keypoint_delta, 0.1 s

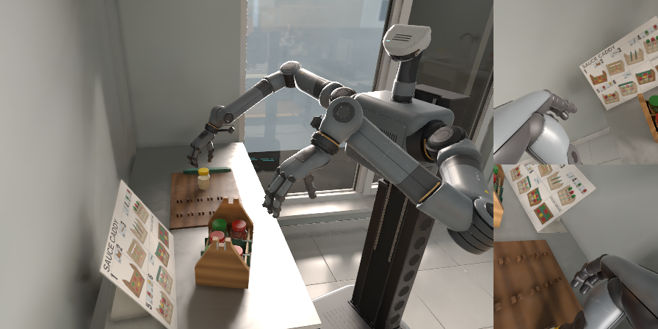R -180 644 1301, -3 100 3, -77 0 -64, 57, tips 17 10 124, 27 83 125, 6 83 125, -13 40 66. L 113 413 647, 0 100 0, 90 0 43, 96, tips 17 13 122, 29 -106 123, 6 -107 125, -18 -107 121. Camera 811, 1 45 89, 100 -2 0

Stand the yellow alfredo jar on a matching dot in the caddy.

R494514540501499493510500497t500500500i500500500m500500500r500500499 L500500500
